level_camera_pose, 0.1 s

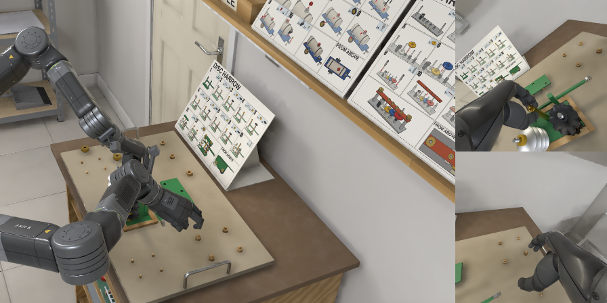R -29 999 1126, 13 91 40, 95 0 -30, 69, tips 15 5 124, 24 89 126, 6 89 125, -10 40 66, -21 39 60. L -176 1020 1322, 3 100 -5, -88 0 -47, 7, tips 15 -35 124, 24 -57 126, 6 -57 125, -10 -43 56, -22 -42 51. Base. Camera 1157, 5 56 82, 100 -9 0
R493750532513591540595500470069t500500500i500500500m500500500r500500500l500500500 L456755581503600495412500453007t500500500i500500500m500500500r500500500l500500500 B500500500

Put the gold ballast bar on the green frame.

L456756581503600495412500453000t503482494i498511496m500507496l501501500
